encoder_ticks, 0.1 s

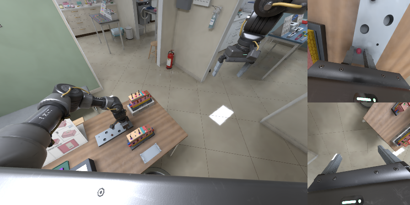R joints 126 34 -121 87 -84 30 136, 560 -337 1316, 0 0 -100, 0 100 0, 110. L joints 71 24 -125 78 -46 -9 94, 487 250 833, 0 0 -100, 79 61 0, 29. Torso joints 930. Base. Camera 126 3 1620, 62 3 -78, 4 -100 0
3487,2434,674,3034,1097,2389,3599,110,2856,2322,631,2939,1529,1944,3113,29,930,0,0,2048

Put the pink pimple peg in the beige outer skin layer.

3487,2434,674,3034,1098,2389,3598,110,2857,2322,632,2940,1527,1944,3114,3,930,0,0,2048
